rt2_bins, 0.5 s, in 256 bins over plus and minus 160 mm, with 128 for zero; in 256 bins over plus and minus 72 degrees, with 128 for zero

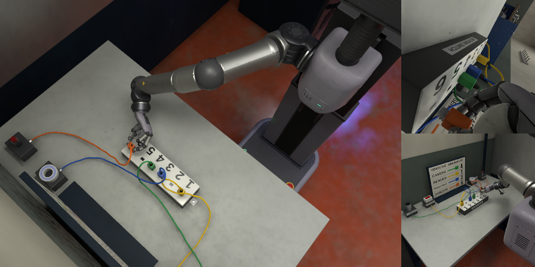R 576 -367 95, 91 3 -42, -3 100 1, 17, tips 13 23 104, 20 52 105, 5 52 105, -8 36 47. Base. Camera 812 52 1281, -33 -22 -92, -66 75 6

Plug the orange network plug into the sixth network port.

0 128 128 119 127 129 127 249 128 128 128 128 128 128 128 128 128 128 128 128 128 128 128
